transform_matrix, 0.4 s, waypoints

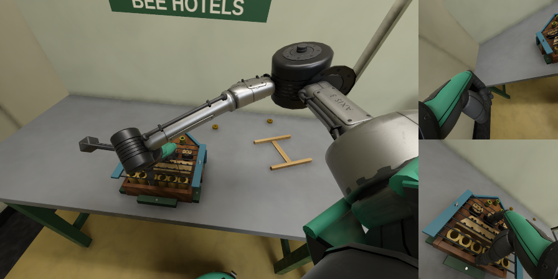R 451 -66 99, 5 3 -100, 82 -57 3, 91, tips 14 -6 124, 24 101 126, 6 99 126, -10 43 56, -22 41 51. L 409 337 272, 0 0 -100, -99 16 0, 0, tips 22 -44 80, 17 -48 125, 6 -43 74, -10 -41 66, -22 -39 60. Base. Head -28 39. Camera 116 -40 511, 62 -37 -69, -47 -88 4
right matrix: 0.565 0.823 0.053 0.451 0.823 -0.567 0.030 -0.066 0.055 0.027 -0.998 0.099; gripper: 0.091; thumb: 0.014 -0.006 0.124; index: 0.024 0.101 0.126; middle: 0.006 0.099 0.126; ring: -0.010 0.043 0.056; little: -0.022 0.041 0.051
left matrix: -0.165 -0.986 -0.002 0.409 -0.986 0.165 0.005 0.337 -0.004 0.002 -1.000 0.272; gripper: 0.000; thumb: 0.022 -0.044 0.080; index: 0.017 -0.048 0.125; middle: 0.006 -0.043 0.074; ring: -0.010 -0.041 0.066; little: -0.022 -0.039 0.060
base: 0.000 0.000 0.000
head: -0.494 0.684

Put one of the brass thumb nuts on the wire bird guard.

right matrix: 0.565 0.824 0.053 0.451 0.824 -0.567 0.030 -0.066 0.054 0.027 -0.998 0.103; gripper: 0.096; thumb: 0.014 -0.009 0.124; index: 0.024 0.102 0.126; middle: 0.006 0.102 0.125; ring: -0.010 0.041 0.062; little: -0.022 0.040 0.054
left matrix: -0.165 -0.986 -0.002 0.409 -0.986 0.165 0.005 0.337 -0.004 0.003 -1.000 0.272; thumb: 0.022 -0.045 0.080; middle: 0.006 -0.044 0.075; ring: -0.010 -0.041 0.067
head: -0.493 0.683
